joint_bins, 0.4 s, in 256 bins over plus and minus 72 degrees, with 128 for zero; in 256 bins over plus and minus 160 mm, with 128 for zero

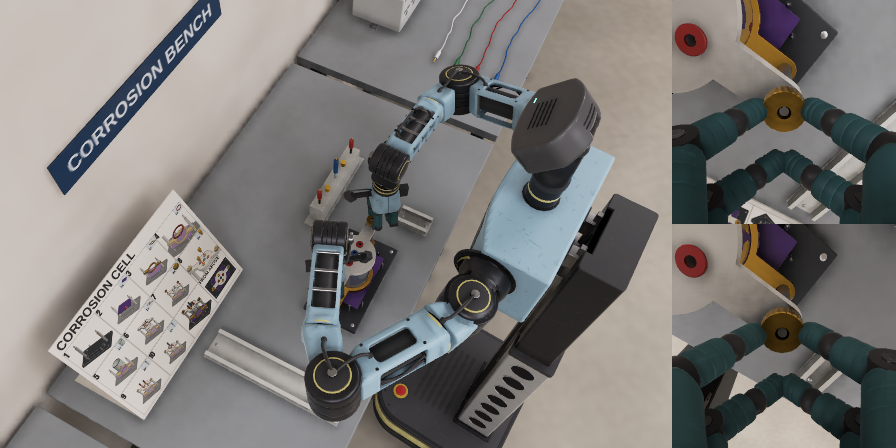R joints 71 15 -80 110 75 -100 139, 349 20 1014, -1 0 -100, 68 -73 0, 19, tips 19 -18 130, 19 17 131, -19 4 126, -19 -5 126. L joints 96 70 -104 132 -94 82 -167, 359 234 1013, 0 0 -100, -66 75 0, 18, tips 19 17 130, 19 -17 131, -19 -5 126, -19 5 126. Torso joints 783. Base. Camera 49 750 2329, 25 -43 -87, -84 -54 3

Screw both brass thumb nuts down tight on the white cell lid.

128 128 128 128 128 128 128 9 128 128 128 128 128 128 128 128 128 128 128 128 128 128 128 128 128 128 128 52 129 157 143 129 88 158 128 100 150 128 156 149 128 128 128 128
